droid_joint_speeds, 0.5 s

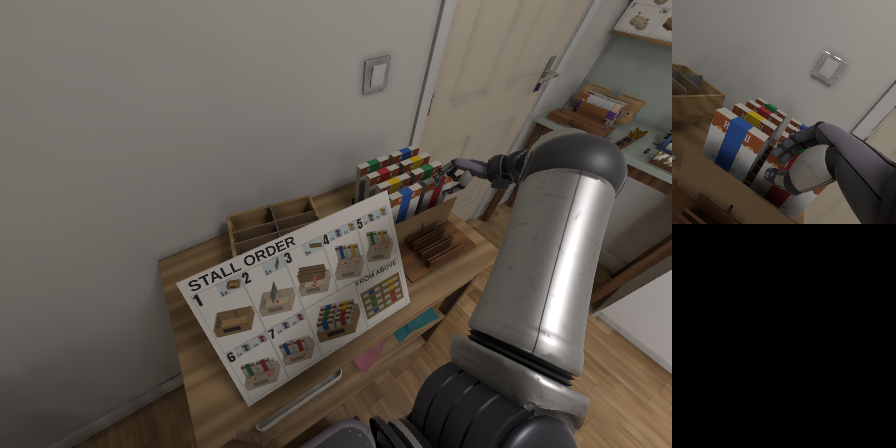R joints 134 48 -43 62 69 -71 -91, 453 -531 188, 23 41 -88, 97 1 26, 14, tips 13 26 104, 20 53 106, 5 53 106, -8 34 55. Torso joints 818. Base. Head -29 49. Camera 119 -41 649, 58 -31 -75, -48 -88 0

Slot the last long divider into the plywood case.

[-0.11, 0.07, 0.11, -0.02, 0.01, 0.05, -0.07, 0.82, 0.000, 0.000, 0.000, 0.000, 0.000, 0.000, 0.000, 0.000, 0.000, 0.000, 0.000, 0.000, 0.000, 0.000, 0.000, 0.000, 0.00, 0.00]
